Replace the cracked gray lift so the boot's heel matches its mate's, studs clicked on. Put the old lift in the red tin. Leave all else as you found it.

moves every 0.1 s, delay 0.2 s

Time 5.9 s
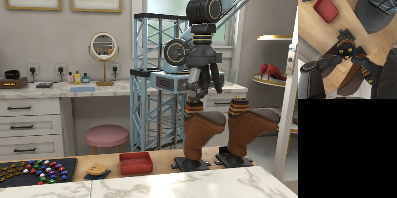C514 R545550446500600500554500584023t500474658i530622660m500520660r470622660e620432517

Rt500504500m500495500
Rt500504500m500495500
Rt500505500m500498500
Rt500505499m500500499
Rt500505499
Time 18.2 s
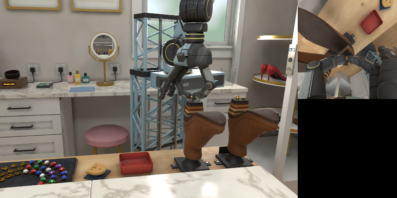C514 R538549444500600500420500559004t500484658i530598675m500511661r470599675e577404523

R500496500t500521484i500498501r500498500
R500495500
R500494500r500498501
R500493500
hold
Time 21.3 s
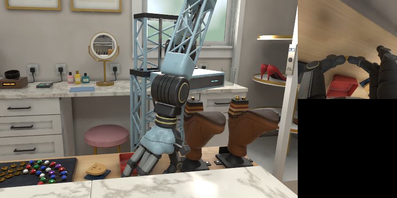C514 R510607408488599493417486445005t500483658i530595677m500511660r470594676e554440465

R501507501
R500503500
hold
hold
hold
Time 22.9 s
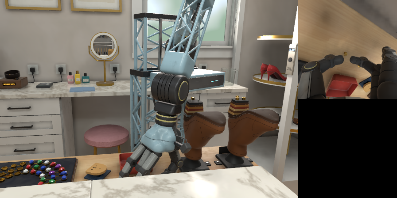C514 R510603408489599492417486446018t500477658i530612668m500519660r470610668e553437467

R499440500502507498500i500505496
R500440499502508498500i500506494r500503498
R501440500502509498500i500505496
R501442503502509497500i500505496e509479528
R504445507502509497500e508480529
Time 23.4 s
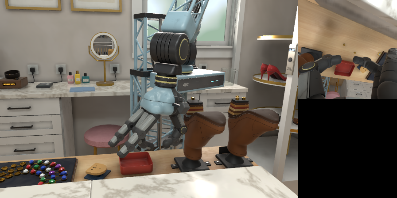C514 R510574408491599494411489456030t500472658i530620661m500525660r470624657e559423481

R513452518502509497500e507477535
R522460531502509498500r500501499
R529470541502509498500
R533477544502509497500
R534484547502508497500
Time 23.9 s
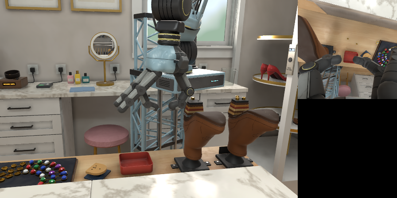C514 R515549415495600497405494471030t500472658i530625657m500525660r470624658e563411499

R534488548502508497500
R535493549501507498500r500502498
R534498547501507498500
R528505538501505498500
R519510526502503498500
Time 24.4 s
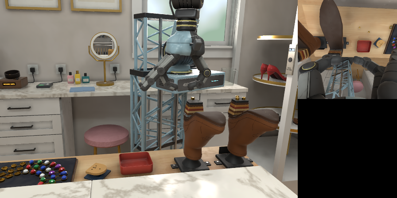C514 R531540438498600499401498485030t500472658i530625657m500525660r470623658e561399525

R511510514
R505505506501501500500
hold
R500500500
hold
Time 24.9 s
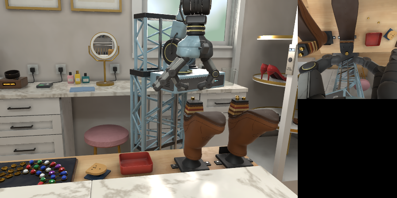C514 R540543450500600500400500490030t500472658i530625657m500525660r470623659e558396534

hold
hold
R500508501t500504500m500496500r500502498
R500517501t500505500m500495500
R500519500m500495500
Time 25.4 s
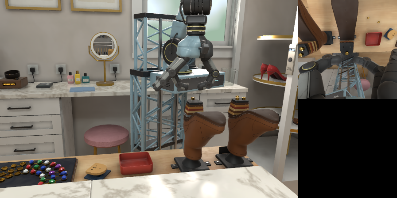C514 R540543450500600500400500490030t500472658i530625657m500525660r470623659e558396534

R500514499t500504500m500495500
R500510501m500495500
R500508501t500503500m500495500
R500505500t500504500m500495500
R500502500t500504500m500495500
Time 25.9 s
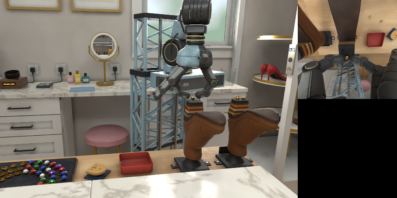C514 R540551450500600500400500490016t500478658i530625657m500518660r470622659e562398528

Rt500504500m500495500
Rt500505499m500499499
Rt500503497i500499501m500493496r500502498
Rt500511492i500496504m500479487r500499500
Rt500518487i500493506m500469477r500496503
Rt500520486i500491507m500466473r500493505
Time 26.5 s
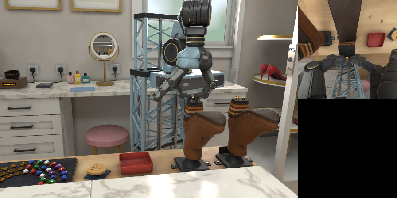C514 R540552450500600500400500490006t500483658i530624657m500513660r470621660e562399527

Rt500522486i500491507m500465473r500494504
Ri500494504m500465472r500497502
R500500500t500522485i500497502r500499500
R500499500
R500498500
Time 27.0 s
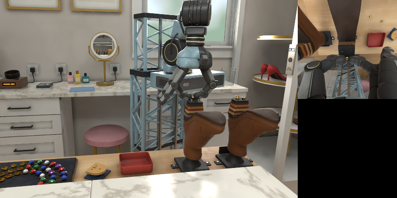C514 R540551450500600500400500490005t500484658i530609670m500512660r470607671e562399527

R500497500
R500496500
hold
R500495500
R501497500t500524484i500502498m500464470r500505497
R501498500
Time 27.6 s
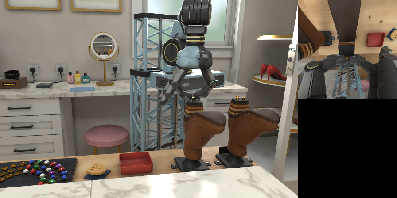C514 R540551450500600500400500491004t500484658i530605672m500511661r470602674e562398528

R500497500
R500497500
R500497500
hold
R500498500
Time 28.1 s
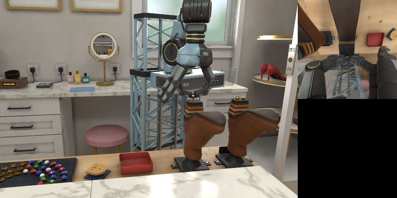C514 R540549450500600500400500490003t500484659i530602674m500511661r470606671e561398530

R500497500
R500495500
R500494500
R500493500
hold
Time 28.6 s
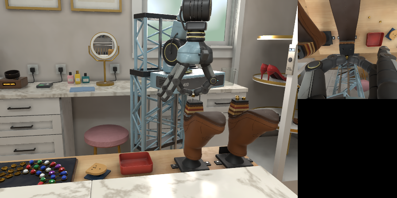C514 R540548450500600500400500490003t500484659i530602674m500511661r470606671e560398531

hold
R500500500
hold
hold
R496489496500495501500t500521485m500467473
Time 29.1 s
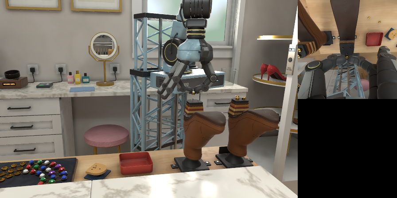C514 R540546450500600500400500490003t500484659i530602674m500511661r470606671e559397532

R490481491500488502500t500518488i500505497m500471478
R479483480499479503500t500515490m500475482
R469495471499472504500t500512492m500479486
R465509464498468505500t500511493i500504497m500481488
R466517466497467505500t500510494m500483489
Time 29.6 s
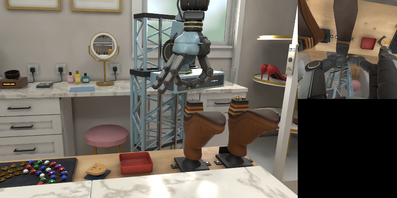C514 R535540445497600499404497471003t500484659i530604673m500511661r470606671e557396533

R468524470497470504500t500509494
R470529472496473504500i500505497m500484490
R470535472497480503500t500509494m500485491r500501499
R471539473497489502500
R473544474
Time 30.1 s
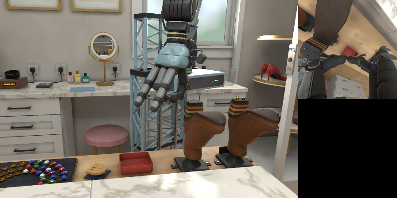C514 R518551429492599492432489427003t500484659i530604673m500510661r470606671e558403514

R476548476m500486491
R479551480499500500500t500508494
R482554483
R485556486t500508495
R488557489m500486492
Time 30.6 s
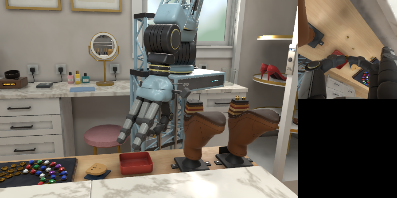C514 R506574417492599491437488423003t500484659i530607671m500510661r470603674e552416489

R492555492
R495553494
R497545497
R499532499
R500520500
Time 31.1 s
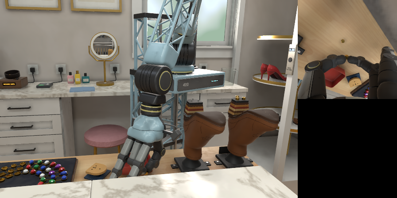C514 R501602412492599491437488423003t500484659i530607671m500510661r470603674e542433470

R501512500
R501508501
R501504500
hold
R500500500
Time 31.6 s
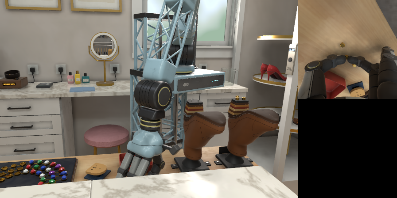C514 R501610412492599490437488423003t500484659i530607671m500510661r470603674e538439464

hold
Rt500507496m500489494
R500500500500501500500t500503499m500496498r500502499
R500500500500502500500t500499500m500501500r500501500
R500500500500502500500
R500499500t500498500
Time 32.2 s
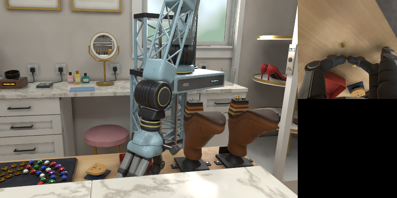C514 R501610412492599490437488424003t500484659i530607671m500510661r470603674e538439464

R500495500500501500500t500498500i500503498m500503500r500504498
R500491500t500496499i500508494m500507499r500513492
R500486500502500499500t500493499i500511492m500509499
R500484500504500497500t500491499i500508494m500510499r500508494
R499482499506500495500t500492500m500509500r500505496e505496504
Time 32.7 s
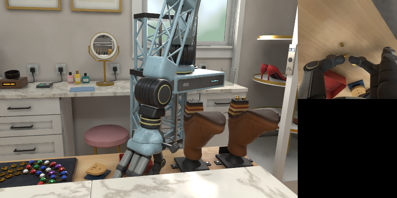C514 R501608412492599490435488425009t500481659i530610669m500514661r470608670e539438465

R499481499507500494500i500505496r500505496
R499486499505500495500t500498500i500505495r500512490
R500493500503500497500i500505495
Ri500505496
R500499500i500506494
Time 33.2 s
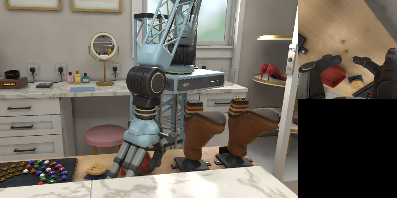C514 R501600412500600499434499425030t500472658i530619662m500525660r470618663e541436467

hold
Rr500502498
hold
Rt500498502i500505496m500502502
Rt500487512m500514511r500503497
Rt500464520m500537519r500503497
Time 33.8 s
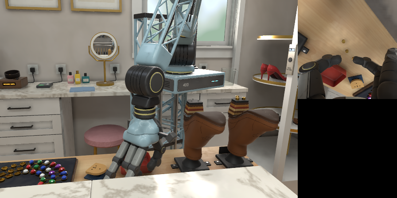C514 R501600412500600500434500424030t500472658i530619662m500526660r470623659e540436467

Rt500446516i500504497m500554515
R500500500t500454507m500547505
Rm500528498
Rt500485497
hold
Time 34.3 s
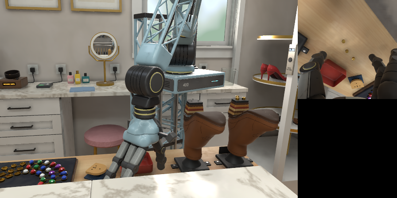C514 R501600412500600500434500424142t500418679i530624657m500584679r470622659e540436467

hold
R500487500t500501499m500496500r500502498
R500472500t500506499m500493500
R500455500t500508499m500490500
R501447501t500509499m500490500r500503497
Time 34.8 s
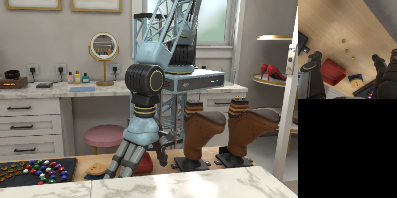C514 R501599412500600500434500424152t500409677i530625657m500588678r470622659e541435467

R501442501t500510500m500490500
R503441503501498500500t500509500m500490500
R507443506501489500500t500507500m500490500
R511447510500478500500t500506500m500489500
R516454514500466500500t500507500m500489500
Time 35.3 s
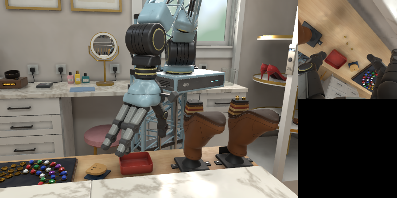C514 R501570412500600500436500423123t500424676i530625657m500571678r470621661e545421482

R518462516500459500500t500508500m500489500
R519470516500456501500t500508500m500495500
R520475517500455500500t500508500m500495500
R522478518500455500500t500509500
R522482519500456500500t500509500
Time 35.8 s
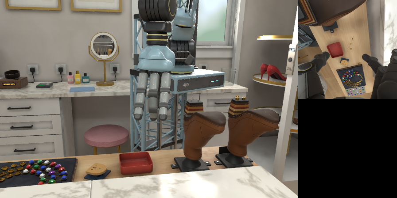C514 R510549419500600498495498400100t500434676i530625657m500557678r470621661e543408502

R522485519500456500500t500500499i500499501m500495500
R523487519500456500500i500500501m500499500
R523489520501455500500t500500499
R524491521500455500500t500505500
R526493522500456499500t500504501i500499501m500495500
